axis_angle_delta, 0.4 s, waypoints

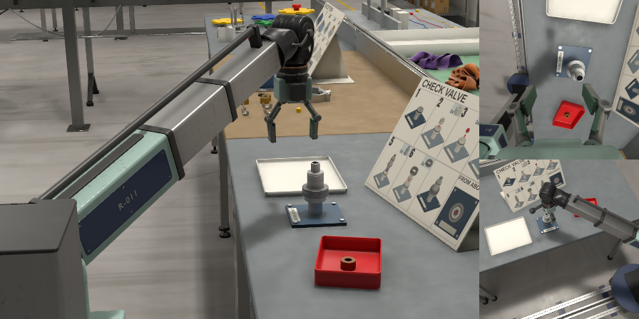R 629 -462 188, 0 0 -100, 15 -99 0, 80. Base. Camera -1020 -263 673, 95 -5 -31, -6 -100 -2

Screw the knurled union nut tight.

done
